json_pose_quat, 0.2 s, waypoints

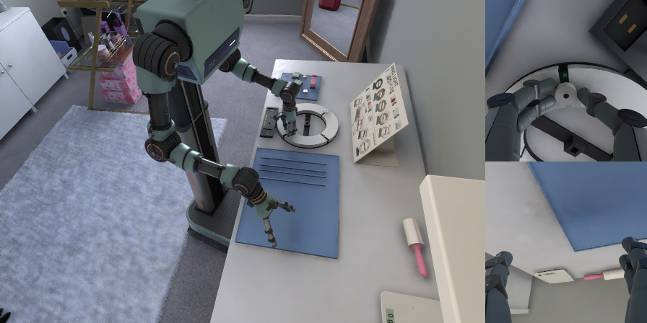R 470 -290 137, 55 0 -83, 0 100 0, 126, tips 0 -75 146, 12 74 147, -12 74 147. L 278 244 45, 0 0 -100, -77 64 0, 25, tips 0 22 146, 12 -20 147, -12 -20 147. Base. Camera 653 -770 1121, -35 53 -77, 88 46 -8
{"right": {"position": [0.470, -0.290, 0.137], "rotation": [0.288, -0.001, 0.958, -0.001], "gripper": 0.126, "thumb": [0.000, -0.075, 0.146], "index": [0.012, 0.074, 0.147], "middle": [-0.012, 0.074, 0.147]}, "left": {"position": [0.278, 0.244, 0.045], "rotation": [0.000, 0.427, -0.904, -0.001], "gripper": 0.025, "thumb": [0.000, 0.022, 0.146], "index": [0.012, -0.020, 0.147], "middle": [-0.012, -0.020, 0.147]}, "base": [0.000, 0.000, 0.000]}

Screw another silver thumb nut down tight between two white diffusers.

{"right": {"position": [0.470, -0.291, 0.137], "rotation": [0.287, 0.001, 0.958, 0.002]}, "left": {"position": [0.278, 0.242, 0.046], "rotation": [0.001, 0.778, -0.628, -0.001], "gripper": 0.024, "thumb": [0.000, 0.021, 0.146], "index": [0.012, -0.019, 0.147]}}
